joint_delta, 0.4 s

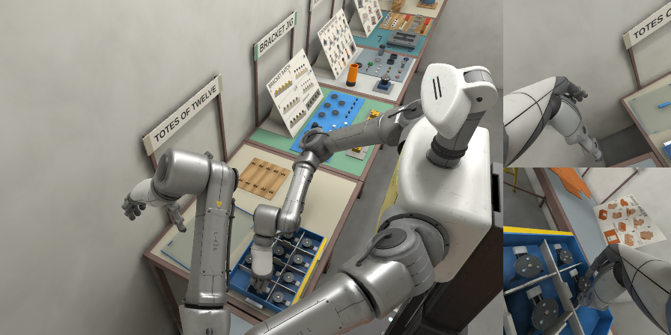R joints 51 20 -83 105 54 -44 -26, 426 161 49, 19 15 -97, -43 90 5, 20, tips 14 25 134, 17 75 135, 7 48 73, -11 45 65. L joints 56 66 -21 126 67 -103 57, 601 307 490, 0 0 -100, -100 0 0, 104, tips 9 10 133, 25 -112 135, 6 -113 135, -11 -113 131. Torso joints 831. Base. Camera 185 668 1133, 32 -64 -70, -91 -41 -3

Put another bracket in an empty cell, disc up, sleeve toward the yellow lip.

R489494492479496514487485t500506499i501494499m500500500r500499501 B500500500
